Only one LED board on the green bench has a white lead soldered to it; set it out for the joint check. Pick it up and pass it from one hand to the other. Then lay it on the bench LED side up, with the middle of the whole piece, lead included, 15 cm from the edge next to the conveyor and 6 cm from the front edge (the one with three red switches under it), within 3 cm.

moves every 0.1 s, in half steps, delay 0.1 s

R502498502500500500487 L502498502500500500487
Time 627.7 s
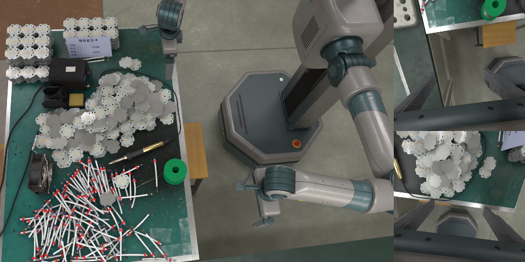C567 R505796440500600500488500599128e532740521 L575784309500600500488500599128e660725308

R502494500500498502500 L496496503500500502500
R504490497501496504482 L486494504499500504474
R507480491502490510500 L467490509498500512500
R508468485503484518487 L443486513497498519461
R510456476506478523500 L417480515496498527500
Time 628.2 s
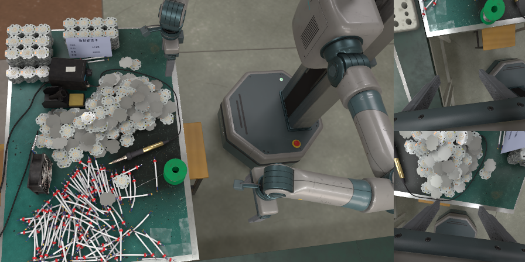C567 R506793439495600501483498599088e532738520 L570783310495600499487500599089e659723308

R513448470506474527487 L397476516495498531487
R513442466507470531500 L385474518495498535500
R512440464507468533486 L380472521494498537487
R514436461507468533500 L378472521494498539500
R514436461507468533487 L378470521494500541487
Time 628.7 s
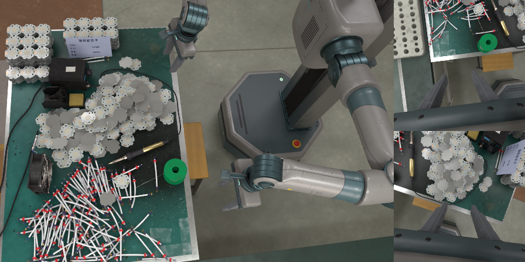C567 R508782431473596503464487592061e534728514 L547778313472596495485501599063e651713311

R514436461507468533500 L380470521494500541500
R514436461507468533487e519446469 L380468521494500539487
R514436461507470531500 L380468521494498539500
R516436459507470531487 L380466521494498539487
R516434459507470531500 L380466521494498541500
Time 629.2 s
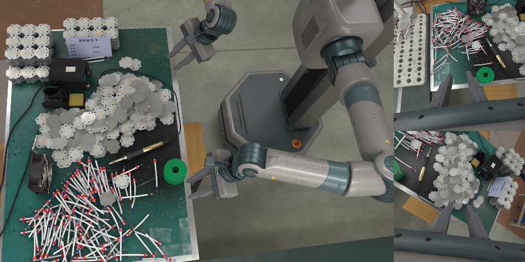C567 R511769423451587499449472581022e538717508 L521773317447585491484501599024e641707314

R516434459507468533500 L380466521496498541500
R516438461507470531500 L388468522496500537500
R515442465507472529500 L398470520495500535500
R512452472504478524500 L417474515496500529500
R509466480503484516500 L441480513497500521500
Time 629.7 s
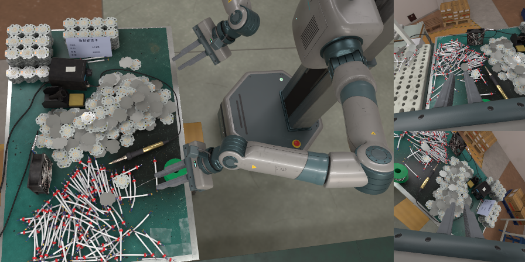C567 R513756414434574491441456567022e542708504 L498767321428569488483500599024e629703317

R506480489502490510500 L467486507498500512500
hold
L496494503
R502496502
hold
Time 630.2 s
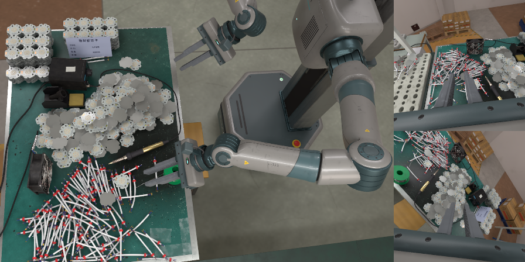C567 R514754412431572489440453564022e543707503 L493766322425565487483500599024e627703318

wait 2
R503498504
R503498506 L505494503
R505496505
hold
R503496504
hold
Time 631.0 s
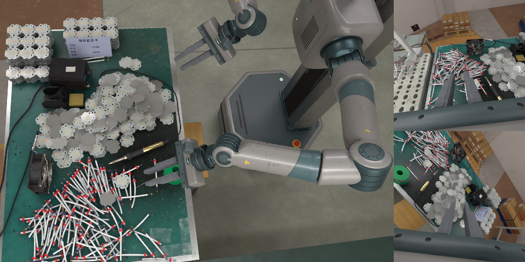C567 R514753413431572489440453564022e543706504 L494765322425565487483500599024e627703318

hold
R502500502 L502500502
R503508504e502508498 L502506502e496514499
R502518502e502518498 L502518502e496526499
R502532502e502534498 L502530502e496538499
R502544502e500546498 L502542502e496548501
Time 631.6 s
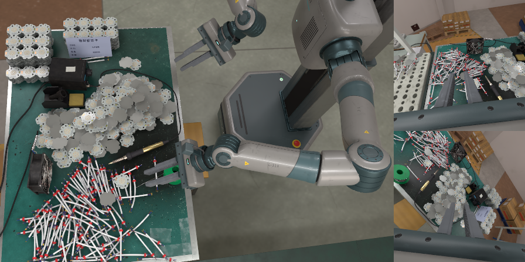C567 R514756413431572489440453565022e543709504 L494768322425565487483500599024e627707318

R503554504e498558498 L503554504e494554501
R503564504e496564499 L503564504e494560499
R501560504e496562499 L503560504e494558499
R500554502e497556496 L503552504e494554501
R502548502e500554498 L503546504e494550501
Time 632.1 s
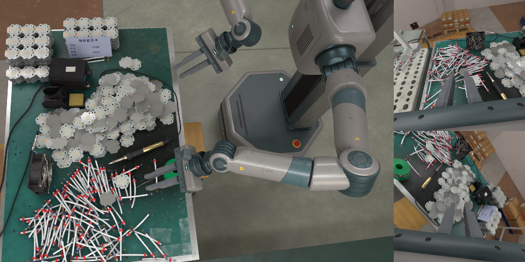C567 R514769413431572489440453564022e543720504 L494781322425565487483500599024e627718317

R502546502e500552498 L503544504e494550503
R502548502e500554498 L502548502e494552501
R502548502e500554498 L500548502e494552501
R502548502e500554498 L500546502e494552501
R502548502e500554498 L502548502e494552501
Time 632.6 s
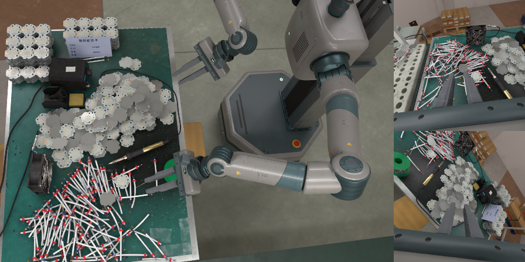C567 R514780413431572489440453565022e543731504 L494792322425565487483500599024e627729317

R503548504e500554498 L502546502e496552501
R503550504e500556498 L503550504e496552501
R503550504e500556498 L503550504e494554501
R500550502e500556498 L503550504e494554501
R500550502e500556498 L502548502e496554501
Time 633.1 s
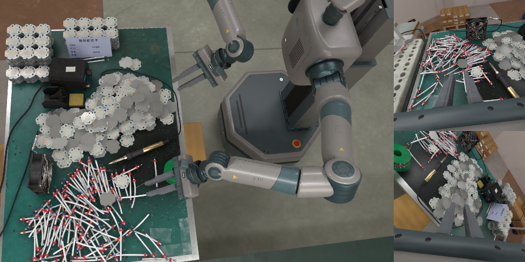C567 R514791413431572489440453565022e543742504 L494803322425565487483500599024e627740317

R502550502e500556498 L502550502e496554501
R502550502e500556498 L502550502e496554501
R502550502e500556498 L502550502e494554501
R502550502e500556498 L500548502e494552501
R502548502e500554498 L500546502e494552501
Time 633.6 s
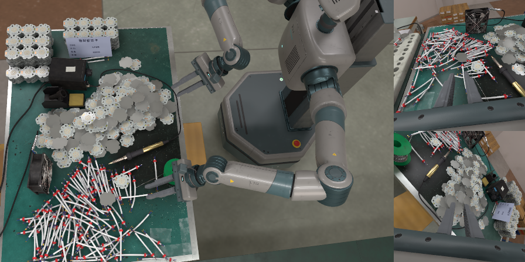C567 R514802413431572489440453565022e543753504 L494814322425565487483500599024e627751317

R502542502e502550498 L500540502e496548503
R500530502e502542500 L502530502e498542502
R502518502 L502516502
R503506504
hold
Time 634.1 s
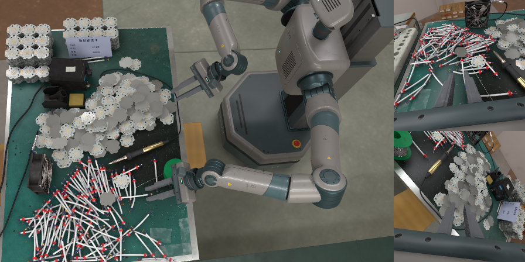C567 R514808413431572489440453565022e543761504 L494820322425565487483500599024e627759318

hold
R500500502
hold
hold
L499504504
L493510505
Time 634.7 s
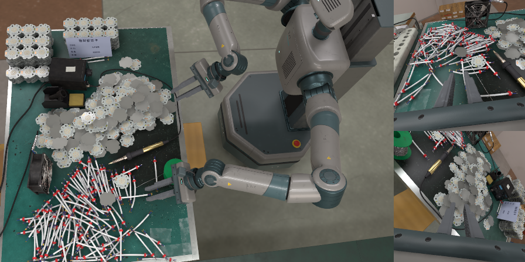C567 R514808413431572489440453565022e543761504 L494820322425565487483500599024e627759318

L481524507500498502500
L471536509
L463550510
L461552508
L465548508498500502500
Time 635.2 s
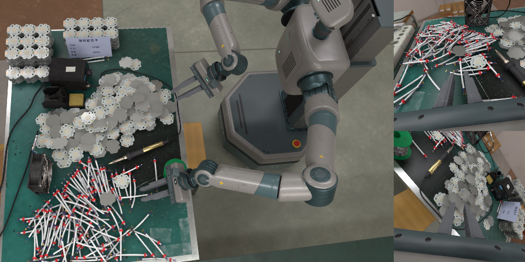C567 R514809413431572489440453565022e543761504 L487829323425564487482500598024e619760320

L472538502
L482526503
L490516502
L496506501
hold
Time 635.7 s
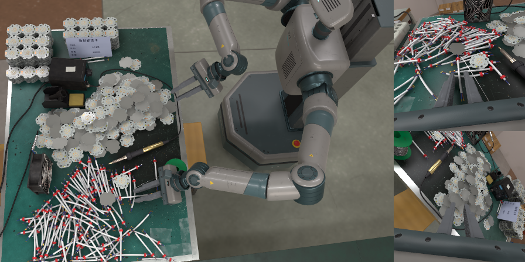C567 R514809413431572489440453565022e543761504 L483835323424564486482500598024e614762321

hold
hold
L503498504500500500476
hold
hold
hold
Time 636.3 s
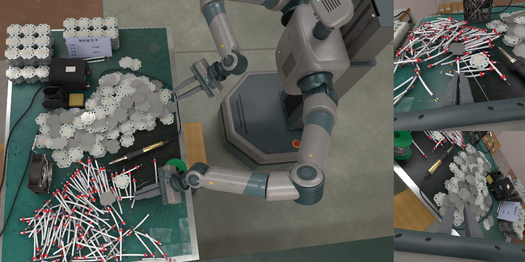C567 R514808413431572489440453565022e543761504 L483835323424564486482500598004e614762321

hold
hold
R502500498499498504500 L502492500
R501502492499496508500 L504484497
R501504480497492517500 L507466495502500502500
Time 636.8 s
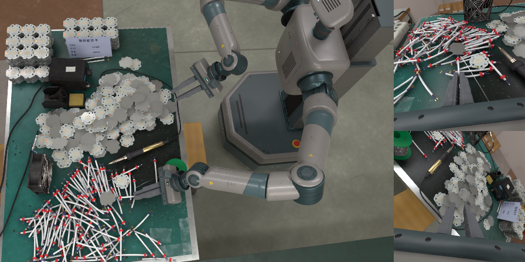C567 R514809412430571488440452564022e543761503 L483835323424564486482500598004e614762321

R499506470496488525500 L511450490507500505500
R498508460495484533500 L516434485515498508500
R497512454496482539500 L519424479524496512500
R498512450495480543500 L523416476531494517500
R500512447495480543500 L525414476536494521500
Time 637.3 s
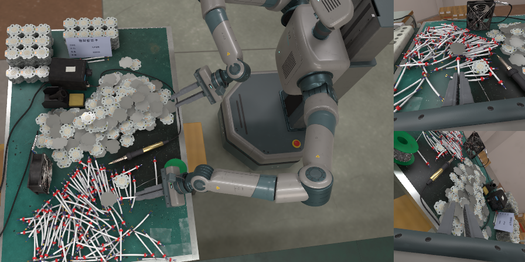C567 R513811405419555479445442560022e544763499 L485823320421561491481489598004e623761318

R500512447493478544500e507518465 L528422487538494522500
R502512447495478543500 L531432503538494522500
R502510449495478543500 L534448525540494522500
R504510447495480543500 L535460543540494522500
R504510449493480544500 L540472558540494522500
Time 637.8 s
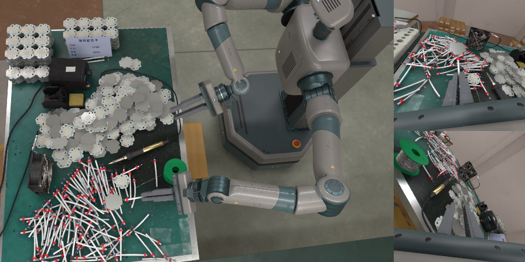C567 R513814393410526465458428555022e545767491 L492809319413549503480460589004e637769311

R506510446493480544500 L541478566540494522500e553564475
R506510448495478543500 L542482570540494522500
R508508446495478543500e497566468 L542482572540494524500
R509498440494480541500e490582477 L542482572540494524500
R512488433494480539500e489596480 L542482570540496524500
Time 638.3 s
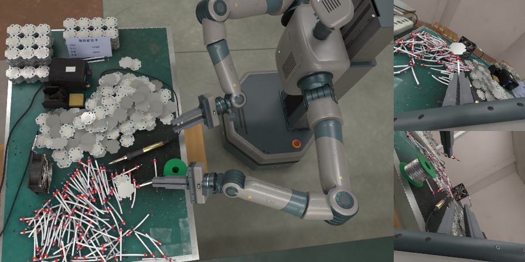C567 R514816381413496451474419553022e546778483 L500805332406532509485433573004e647785307

R515470427495484535500e493584483 L543480568540496522500
R517460428496486529500e499574480 L543480566540494522500
R515460441497490521500e501556484 L540480562536494521500
R510468460498492514500e502538488 L535482555533496519500
R507480479e501522494 L527484542525498516500
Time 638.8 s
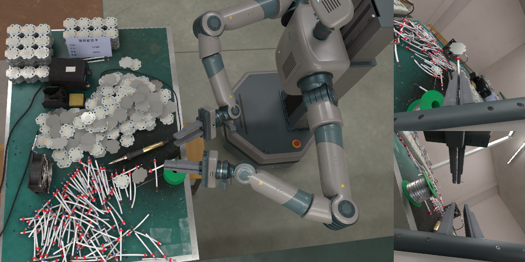C567 R516811367422476443486417553022e545792479 L508802346402514511494414551004e653796305

R505490491499498504500 L521488529518498511500
L513492516
L507494509505500503500
hold
hold
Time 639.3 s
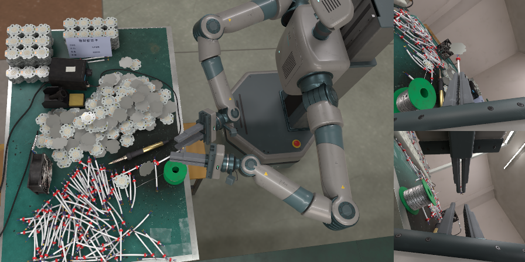C567 R517809365423474442488416554022e545793479 L511801351401506511499409541004e654797305

hold
R500492498
R498488490502500502500
R499480478e506506489
R499474470503500504500e506520487
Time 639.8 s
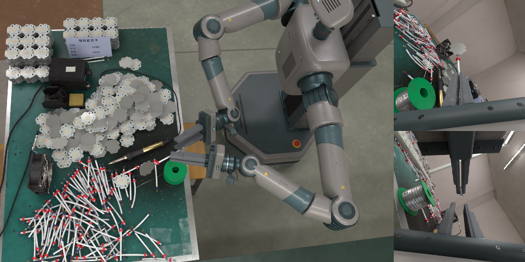C567 R516808363423474442488416553022e546793478 L511801351401506512499409541004e654798305

R501472465503500504500
R499474468503502504500
R502480475
R503486483
R503490493
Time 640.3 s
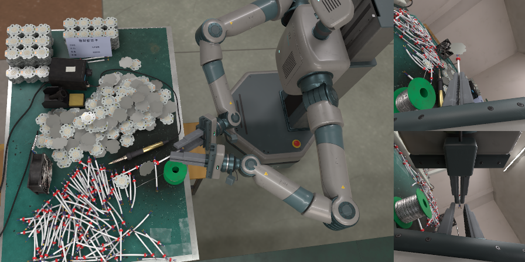C567 R516803356423474442490415552022e548795474 L511801351401506512499409541004e654797305

R502494498
hold
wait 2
R502498502500500500478
hold
hold
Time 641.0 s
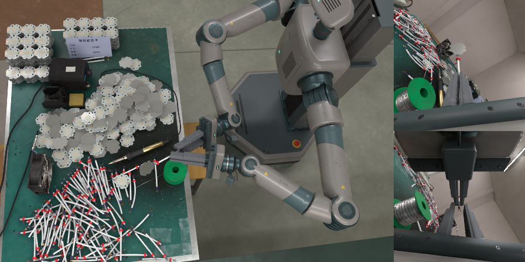C567 R516803356423474442490415551006e548795474 L511801351401506512499409541004e654797305

hold
R501496504500500500500
hold
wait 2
L502498500500500500526
hold
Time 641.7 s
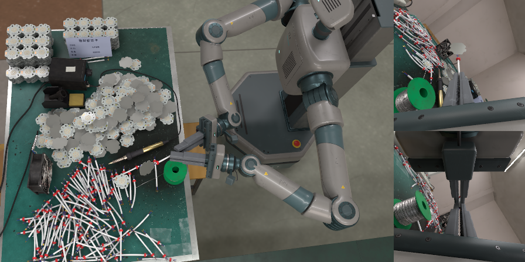C567 R516803356423474441490415551005e548794474 L511800351401506512500409541004e654797305

hold
hold
L507496503
L516494501
R504498501500500502500 L534488499
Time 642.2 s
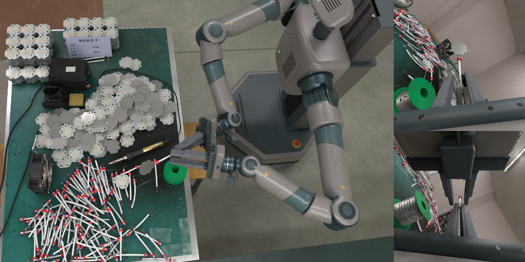C567 R516803356423474442490415551005e548794474 L512801351401506512499409541030e655798305

R504498499503498506500 L556474495
R507498495510498511500 L574456492
R508498489515498518500 L586436492
R512498484522496525500e496524503 L586426494
R515500479527496530500e493536509 L580424495
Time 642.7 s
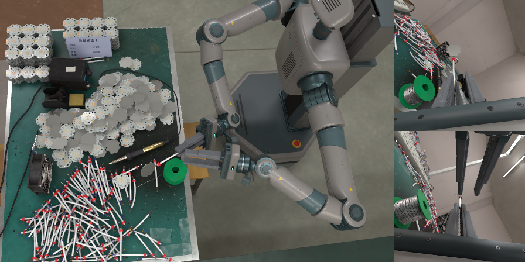C567 R517803354426472439497410544005e548794474 L527791349401506511499409541030e668808306

R515502479530496534500 L564434498
R517502477530494536500e497514505 L547448501
R517502477532494535500e498506500 L530466499
R517504477532494535500e495512507
R517504477532494535500e497504505
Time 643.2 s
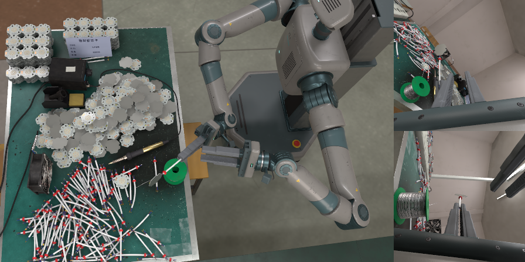C567 R520804349436470429520405523005e547797476 L536782348401506512499409541030e673813307

R519504477532494535500e495512507
R518502475532494535500e497504505
R519504477532494535500e500496498
R517504477530494538500e500492500
R517506477532494537500e502484498
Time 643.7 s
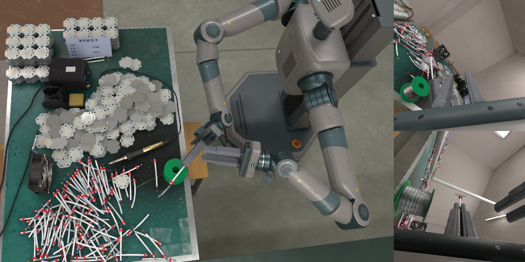C567 R524805343447472420544410502005e546797477 L536782348401506512499409541030e673813308

R517506477532494535500e502484498
R519504477532496535500e502490498
R517504477532496535500
R517506477532494535500e503484495
R517508479532494535500e505476495
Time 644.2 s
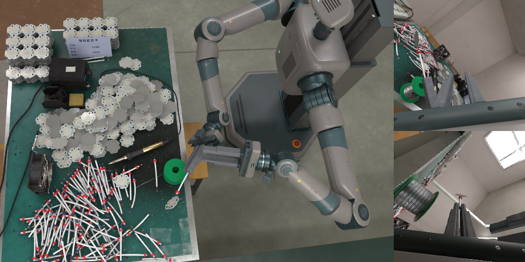C567 R527807338456479413566426485005e547793477 L536782348401506512499409541030e673813307

R517508479532494535500e507474493
R517506479532494535500e507476493
R517508477532494535500e510474488
R517508477532494535500e510478488
R517508479532494535500e515468481
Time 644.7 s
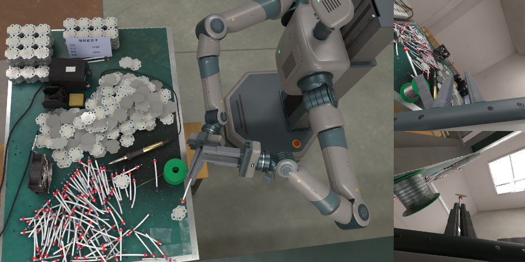C567 R530809333464490407583451473005e548788475 L536782348401506512499409541030e673813307

R513514480532496535500e517470481
R509522478532496535500e517482479
R502540477532496535500e515502477
R498562474532494535500e509536478
R492576475527494532500e501572484
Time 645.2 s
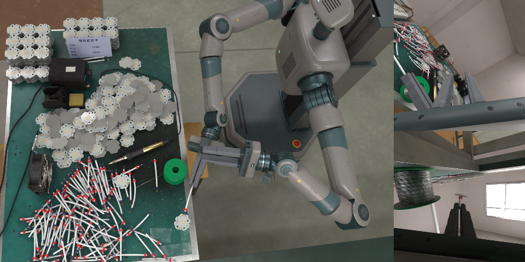C567 R531816327468503405593482468005e551785472 L536782348401506512499409541030e673812307

R486582478525496528500e498602486
R487570484518498522500e497606492
R490554489512498514500e500596498
R493536495
R496520499
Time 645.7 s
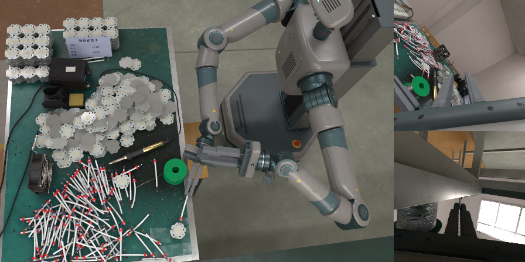C567 R529831323470511405595500469005e550804470 L536782348401506512499409541030e673813307

R498510500
hold
hold
hold
R503498504500500500510
R503498504500500500509
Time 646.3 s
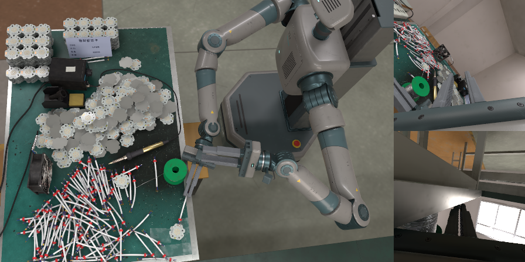C567 R528832323470511405595500469005e550806470 L536782348401506512499409541030e673813307

hold
hold
R500496502
R503492506
R506486513
R515476530
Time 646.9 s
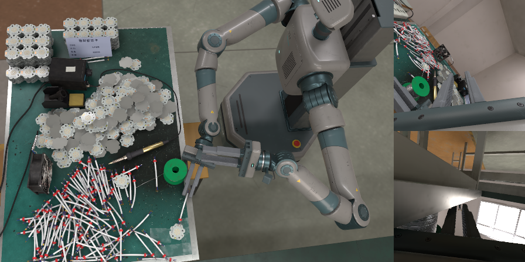C567 R529832324470511405595500469014e550805471 L536782348401506512499409541030e673813307

R522464549
R532452574
R541444591
R544444596
R543448590500500500516
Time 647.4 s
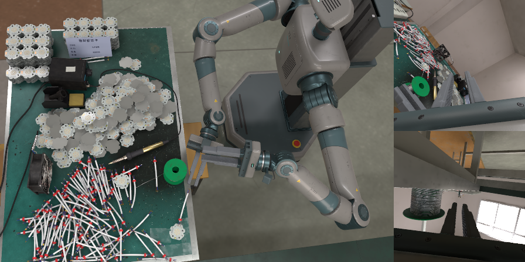C567 R534824336469511406595500469014e543794484 L536782348401506512500409541030e673813308

R534460572
R524472549
R514484526
hold
hold
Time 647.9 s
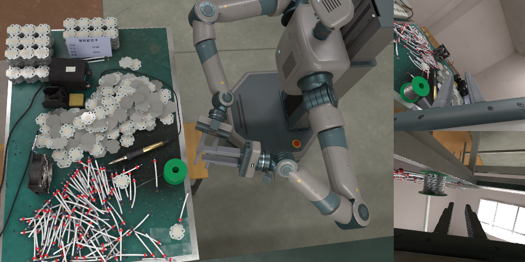C567 R540818348469512406595500469030e540788492 L536782348401506512500409541030e673813308

hold
hold
hold
hold
hold
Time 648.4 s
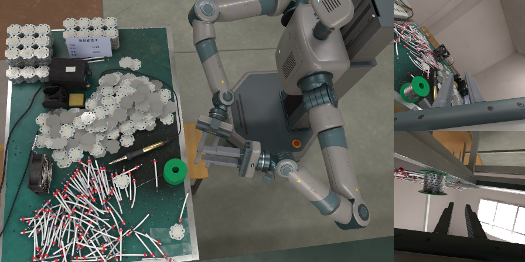C567 R540817348469511406595500469030e540788492 L536782348401506512499409541030e673813308

hold
hold
hold
hold
hold
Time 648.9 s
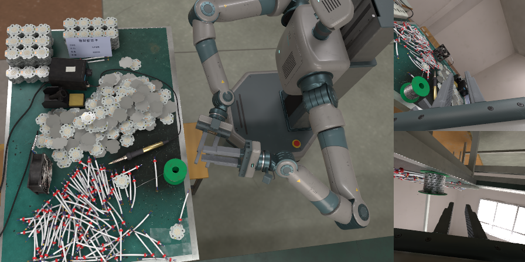C567 R540817348469511406595500469030e540788492 L536782348401506512499409541030e673813308

done
